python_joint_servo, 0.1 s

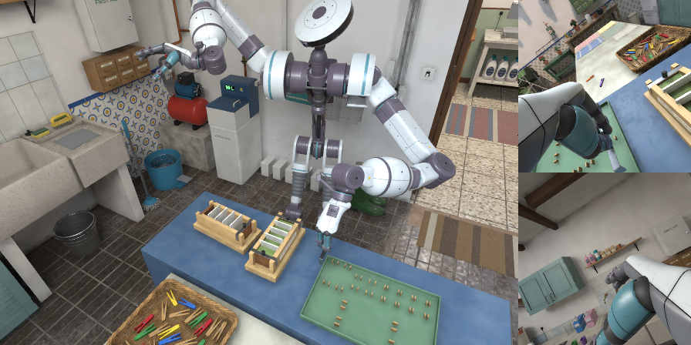R joints 24 137 -3 137 -130 107 -1, 472 -580 669, 68 -67 -29, -56 -73 39, 119, tips 21 -14 152, 30 130 154, 6 130 155. L joints 62 43 -48 111 39 -80 40, 711 156 158, 0 1 -100, -98 19 0, 1, tips 21 -47 153, 30 -68 155, 5 -68 154. Torso joints 528. Base. Camera 1494 212 1024, -76 -28 -58, -31 95 -5
right.servo_j([0.424, 2.399, -0.060, 2.393, -2.275, 1.875, -0.014])
right.gripper.move(0.119)
right.move_thumb(0.021, -0.014, 0.152)
right.move_index(0.030, 0.130, 0.154)
right.move_middle(0.006, 0.130, 0.155)
left.servo_j([1.076, 0.742, -0.838, 1.944, 0.681, -1.395, 0.690])
left.gripper.move(0.001)
left.move_thumb(0.021, -0.047, 0.153)
left.move_index(0.030, -0.068, 0.155)
left.move_middle(0.005, -0.068, 0.154)
torso.move(0.528)
base.move(0.000, 0.000, 0.000)

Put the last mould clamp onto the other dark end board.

right.servo_j([0.424, 2.398, -0.061, 2.393, -2.277, 1.874, -0.014])
left.servo_j([1.121, 0.666, -0.879, 1.977, 0.636, -1.488, 0.744])
left.gripper.move(0.000)
left.move_thumb(0.022, -0.059, 0.149)
left.move_index(0.029, -0.060, 0.152)
left.move_middle(0.006, -0.064, 0.152)
